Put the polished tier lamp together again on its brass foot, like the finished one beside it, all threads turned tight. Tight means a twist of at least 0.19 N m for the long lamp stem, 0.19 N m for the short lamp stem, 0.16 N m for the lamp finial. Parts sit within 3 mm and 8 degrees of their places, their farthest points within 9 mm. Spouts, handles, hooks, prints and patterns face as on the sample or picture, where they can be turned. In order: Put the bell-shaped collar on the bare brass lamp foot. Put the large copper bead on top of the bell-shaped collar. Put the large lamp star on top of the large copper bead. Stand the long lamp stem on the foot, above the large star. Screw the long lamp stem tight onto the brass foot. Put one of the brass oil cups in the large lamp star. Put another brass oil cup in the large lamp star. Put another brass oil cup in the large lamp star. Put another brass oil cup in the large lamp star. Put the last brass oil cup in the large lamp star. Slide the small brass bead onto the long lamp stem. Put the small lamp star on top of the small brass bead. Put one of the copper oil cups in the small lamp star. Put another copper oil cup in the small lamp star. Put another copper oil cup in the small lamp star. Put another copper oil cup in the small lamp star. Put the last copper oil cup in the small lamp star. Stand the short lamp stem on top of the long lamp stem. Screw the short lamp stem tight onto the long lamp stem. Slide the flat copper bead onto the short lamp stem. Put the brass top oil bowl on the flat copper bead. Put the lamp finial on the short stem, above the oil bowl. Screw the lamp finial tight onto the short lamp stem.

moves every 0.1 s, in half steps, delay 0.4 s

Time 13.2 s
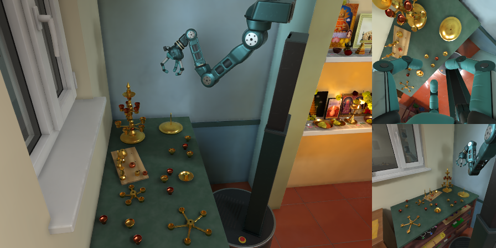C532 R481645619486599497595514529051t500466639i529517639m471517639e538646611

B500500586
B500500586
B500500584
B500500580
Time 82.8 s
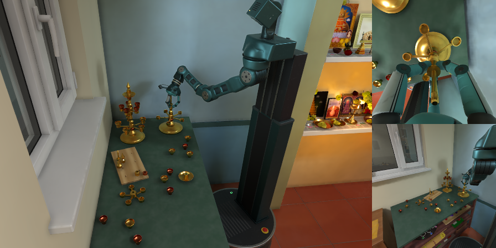C532 R479714653486599504559505580012t500485651i511507652m487507652e541673617

Ri481493489m518495490
Rt500508496i481493489m518495490
Ri481493489m518495490
Rt500507497i483494491m517496491
R500498500498500494500t500506497i485494491m516496491
R499498498496500484500t500505498i486495492m515497492
R497498499495500481500i486495493m514497493
R497498499495504481500t500504498i487495493m513498493
R497498499495536487500i487495493m513498493
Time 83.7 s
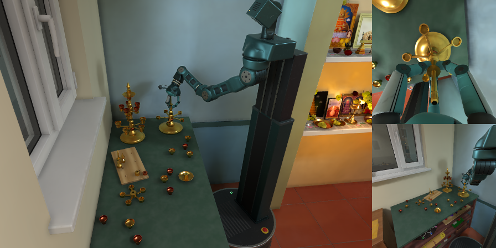C532 R479714653486599504559505580012t500485652i511507652m488507652e540673617

R500498500498572494500i487495493m513498493
R501500497500592500500i487495493m512498494
R501500497500596500500i487495493m512498495
R499500498500596500500i487495493m512498494
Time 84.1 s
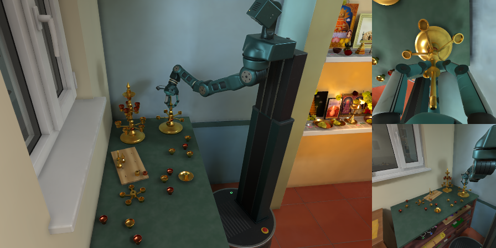C532 R479714654499600500563500578012t500484652i511507652m488507651e536666620

R499500498500598500500i487495493m512498494
R499498498500598500500t500504499i488496494m512498494
R499500498500592500500t500503499i490496495m510498496
R498500501500560500500t500501499i496498498m504499498
